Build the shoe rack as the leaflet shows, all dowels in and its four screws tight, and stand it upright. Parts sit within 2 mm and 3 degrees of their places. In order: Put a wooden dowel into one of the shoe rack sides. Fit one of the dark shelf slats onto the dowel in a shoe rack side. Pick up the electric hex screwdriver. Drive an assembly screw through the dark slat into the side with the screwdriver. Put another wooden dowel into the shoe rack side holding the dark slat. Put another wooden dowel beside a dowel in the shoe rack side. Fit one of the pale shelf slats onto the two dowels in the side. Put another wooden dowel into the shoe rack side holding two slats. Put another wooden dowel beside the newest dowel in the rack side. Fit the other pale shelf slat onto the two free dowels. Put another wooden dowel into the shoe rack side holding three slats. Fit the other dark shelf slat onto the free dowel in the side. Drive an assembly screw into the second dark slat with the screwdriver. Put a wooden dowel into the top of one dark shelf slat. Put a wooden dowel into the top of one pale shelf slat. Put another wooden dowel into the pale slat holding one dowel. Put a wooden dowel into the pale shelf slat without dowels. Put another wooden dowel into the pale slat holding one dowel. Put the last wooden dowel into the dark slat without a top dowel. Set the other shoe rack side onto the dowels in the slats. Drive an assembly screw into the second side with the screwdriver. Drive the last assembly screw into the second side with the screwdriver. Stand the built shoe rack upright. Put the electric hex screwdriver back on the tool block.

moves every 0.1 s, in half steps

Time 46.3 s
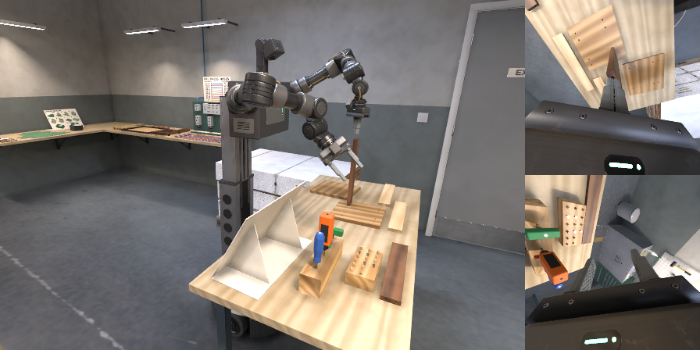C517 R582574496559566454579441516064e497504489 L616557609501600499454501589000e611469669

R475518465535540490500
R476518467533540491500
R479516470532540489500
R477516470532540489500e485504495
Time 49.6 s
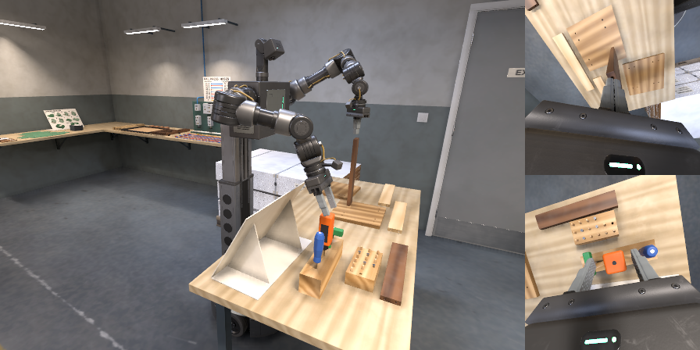C517 R558599468536591479450500413064e474518485 L616557609501600499454501589000e611469669

R502568499
R500566500e513520501
R498560501e512522502
R498546501499500498500e507518501
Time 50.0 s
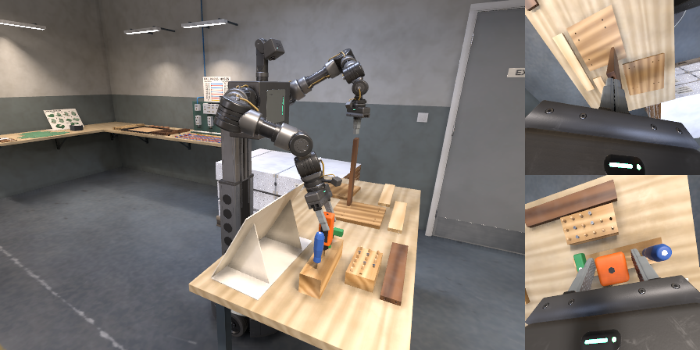C517 R558612467536591479450500413064e477523486 L616557609501600499454501589000e611469669

R498534501
R500522500
R500514500
R501506502
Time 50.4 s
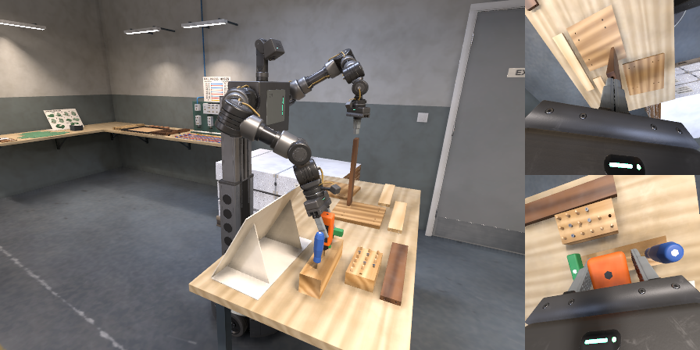C517 R558618467537590479450500413064e478525486 L616557609501600499454501589000e611469669

hold
hold
R500500500500500500460
R500500500500500500460
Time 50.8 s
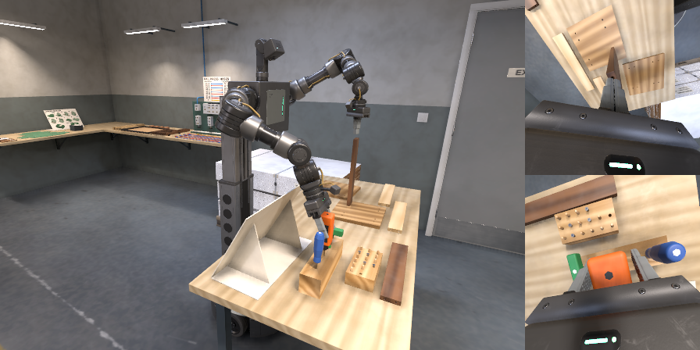C517 R558618467537590479450500413058e478526486 L616557609501600499454501589000e611469669

R500500500500500500460
R500500500500500500460
R498500501500500500490
R498500501500500500490
R498500501500500500490
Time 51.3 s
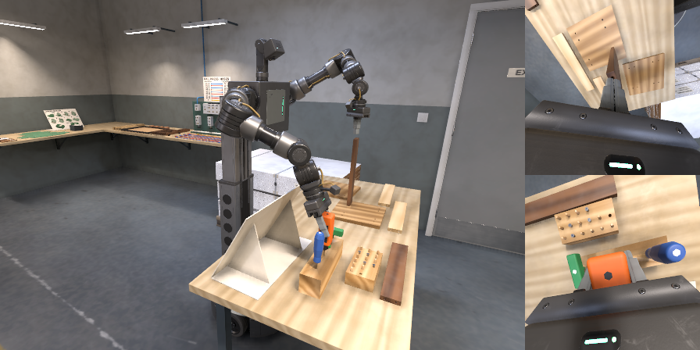C517 R558618467537590479450500413042e477526486 L616557609501600499454501589000e611469669

R500500500
hold
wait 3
R500492500
R500482500
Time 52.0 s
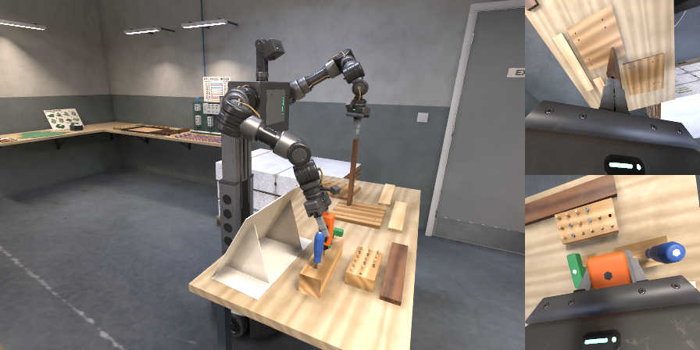C517 R558618467537590479450500413042e477526486 L616557609501600499454501589000e611469669

R500466500
R498454501
R498442501
R500434500
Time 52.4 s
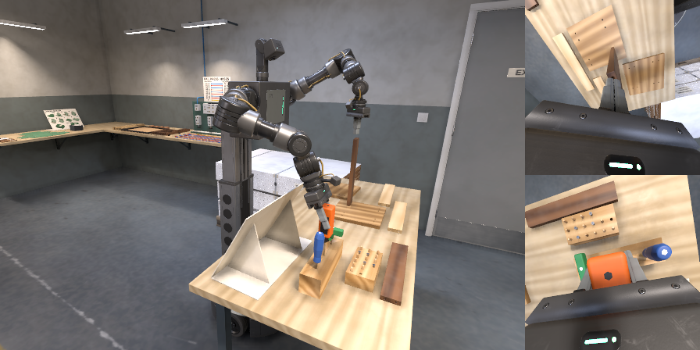C517 R558609467538590479450500413042e475523485 L616557609501600499454501589000e611469669

R504422498
R513420501499498503500
R548438500496492500500e537472500
R582462501493484499500e569480504
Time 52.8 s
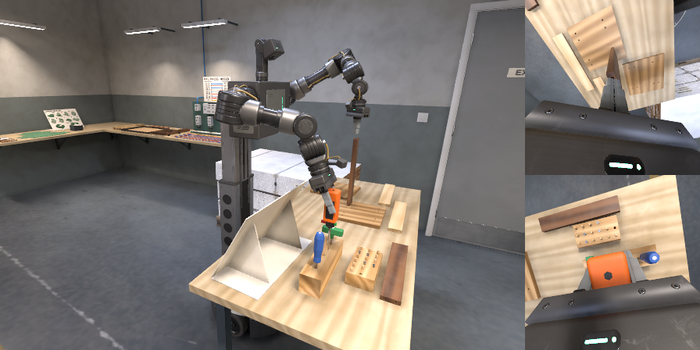C517 R561597467537590479452499412042e477517485 L616557609501600499454501589000e611469669

R606484515493480499500e590492509
R610498531496480500500e599500514
R599512546500482500500e594504518
R583518550503486501500
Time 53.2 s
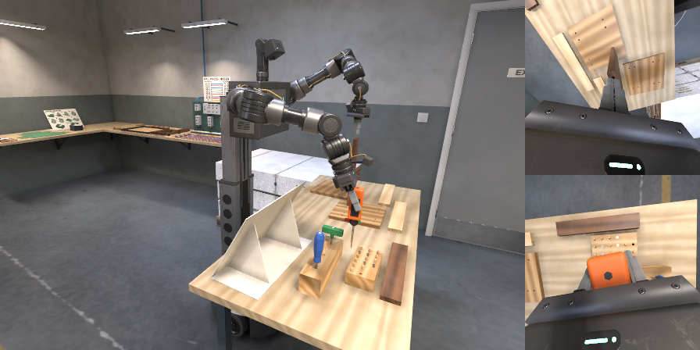C517 R582596472540590482464497407042e495516488 L617557609501600499454501589000e611469669

R560516547504490500500
R546512537504494500500
R530508525504496500500
R520506518
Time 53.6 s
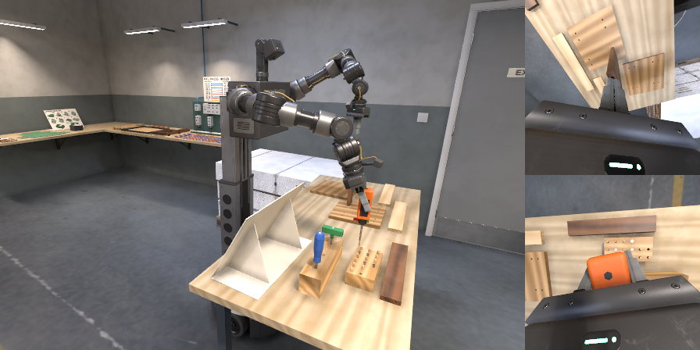C517 R592600479540591487469500405042e506518491 L616557609501600499454501589000e611469669

hold
R502498504
hold
hold
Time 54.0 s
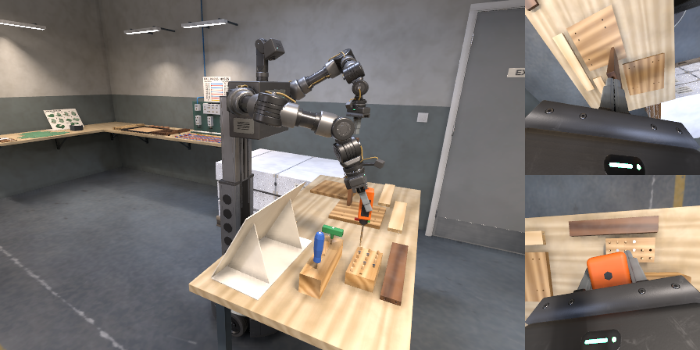C517 R594600480540591487469500405042e507519492 L616557609501600499454501589000e611469669

hold
R499508503
R499518503499498498500
R497524503
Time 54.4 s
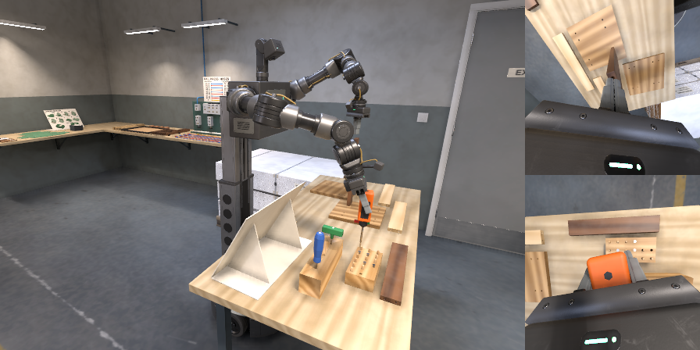C517 R594603480541590487470500405042e507520492 L616557609501600499454501589000e611469669

R496522502
R497518503
R499516503
R501510502
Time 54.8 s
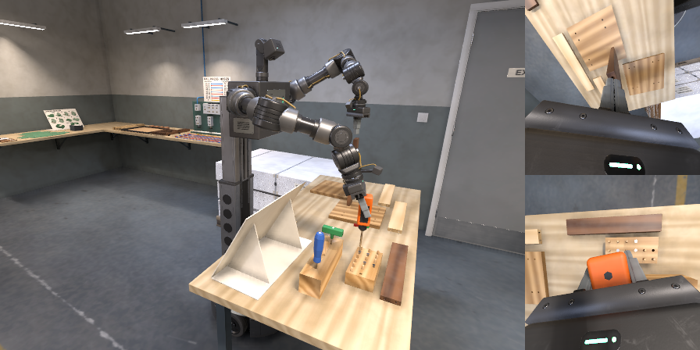C517 R594606481542590487470500405042e507522492 L616557609501600499454501589000e611469669

R498512501
R498510501500500500500
hold
R499502498
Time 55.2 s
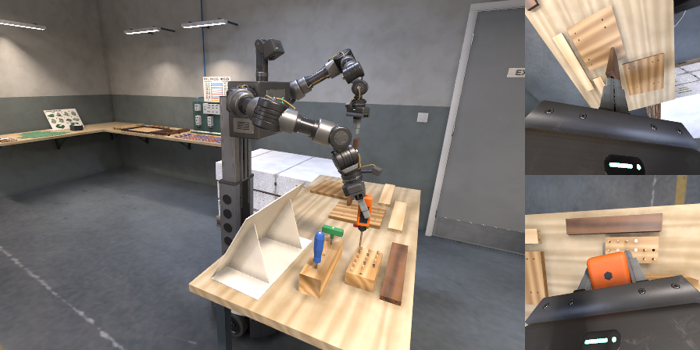C517 R593607481542590487470500405042e507523492 L616557609501600499454501589000e611469669

R499494498
R500482500
R501468502
R499456503
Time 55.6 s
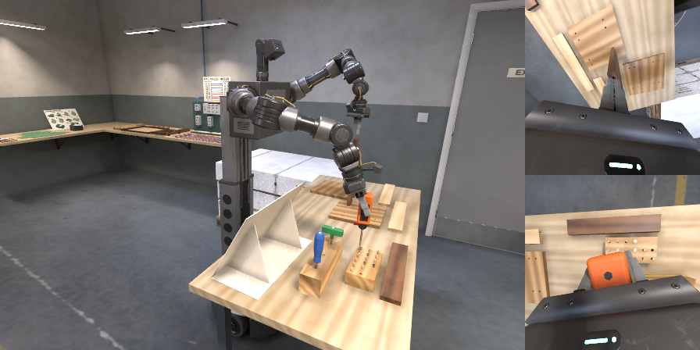C517 R593603481541590487470500405042e506522491 L616557609501600499454501589000e611469669

R499450503e497468497
R498450501
R500452500
R500462500
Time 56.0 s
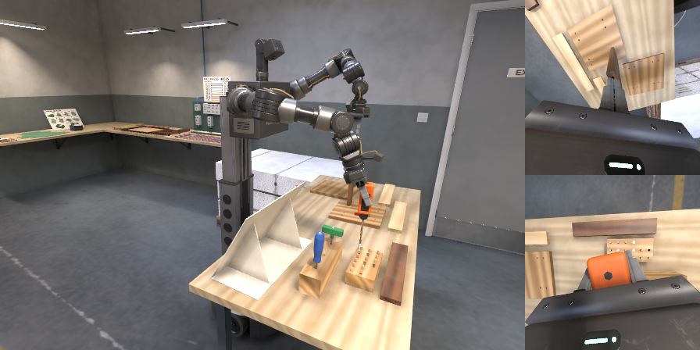C517 R593594481541590487470500405042e505516491 L616557609501600499454501589000e611469669

R501472502
R501478502
R501484502
R500490500
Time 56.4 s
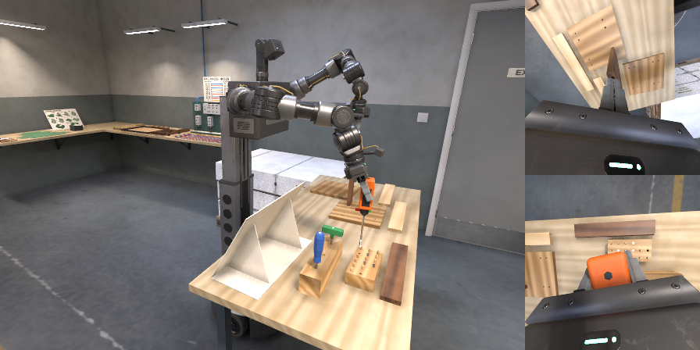C517 R593591481541590487470500405042e505514491 L616557609501600499454501589000e611469669

hold
hold
hold
L507498501499500503540
R499496503 L518496501498500505540
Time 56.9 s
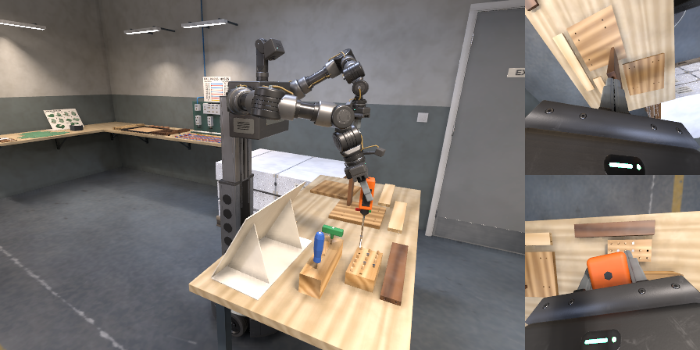C517 R593591480541590487470500405042e505514491 L617557609500600499454501589004e611469669

L535494501494498511540
L552492500487496516500
L571496503481494523500
L582502505477494529500
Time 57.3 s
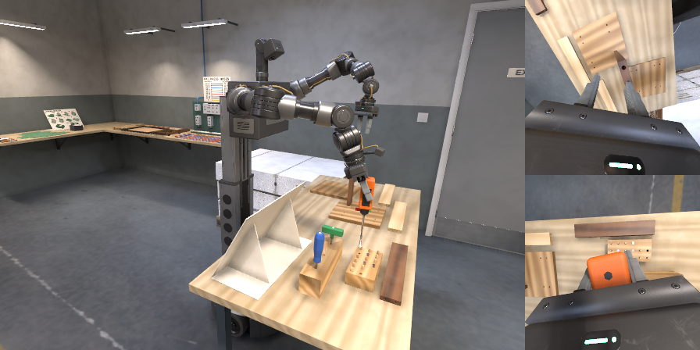C517 R593591480541590487470500405042e505514491 L626556608490599492452502588044e615472674

L584516509474492532500
L578530511469490536500
L566550518468486537500
L552566522466486538500
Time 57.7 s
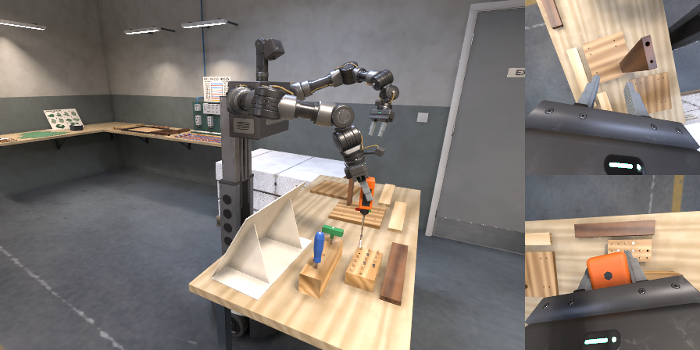C517 R593591480541590487470500405042e505514491 L642561610467590472445506583044e622486680

L534582525466484538500
L520590527464484539500
L502598527465484536500
L490602528465482536500
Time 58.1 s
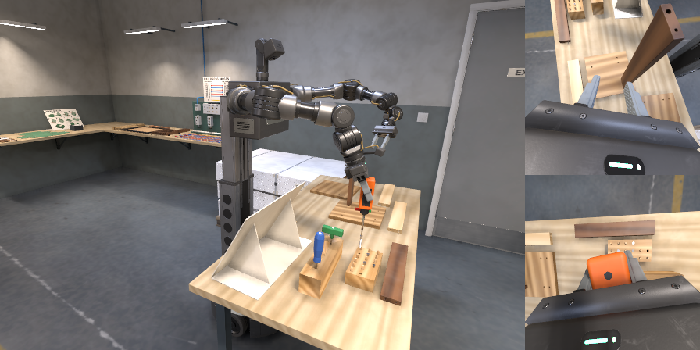C517 R594591481541590487470500405042e505514491 L647579615450570448435509575044e628509691

L477604529466482533500
L468604528466482533500
L458602524466480533500
L449600523464480534500
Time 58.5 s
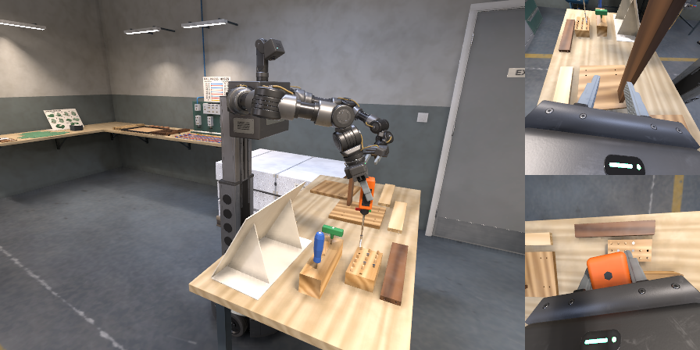C517 R593591481541590487470500405042e505514491 L641600621444543429424508564044e626536704

L446588520466480533500
L444576516469482530500
L448560510472484527500
L455544506477486522500
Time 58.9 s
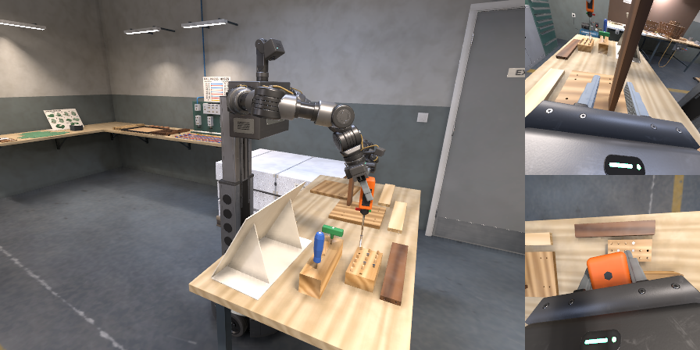C517 R593590481541590487470500405042e505514491 L632615624447518417416504554044e617560712

L463528500482488518500
L474516500487492512500
L485508500492494507500
L491504499495496504500
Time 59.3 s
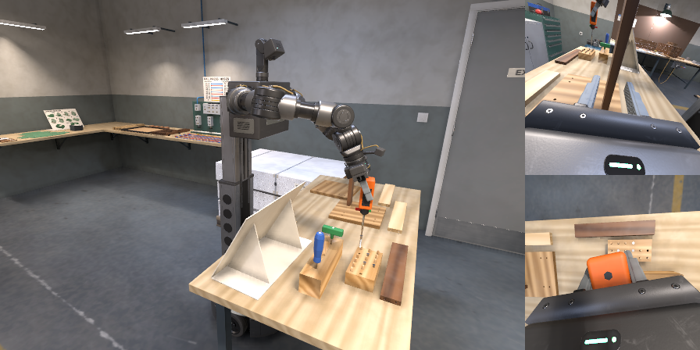C517 R593591481541590487470500405042e505514491 L625620624452502412412501548044e610570715

hold
hold
hold
L496500495
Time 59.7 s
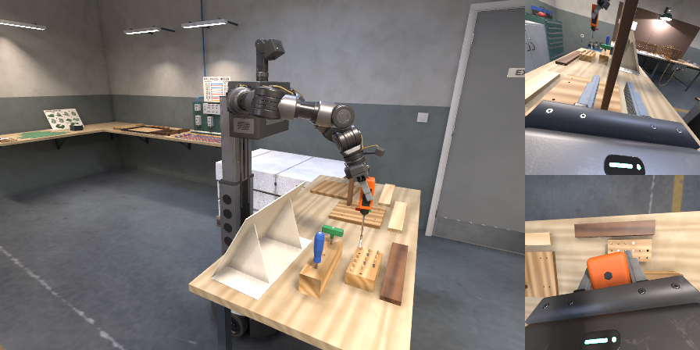C517 R593591481541590487470500405042e505514491 L625621624453500412412500547044e610571715

L492498486
L485496474500502500500
L480496461
L472498449
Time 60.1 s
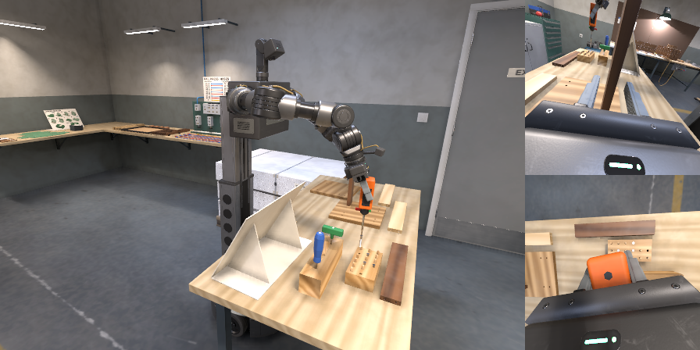C517 R593590481541590487470500405042e505514491 L622620619452500412412500548044e609571713

L468500442
L467498440
L468498444
L474500452
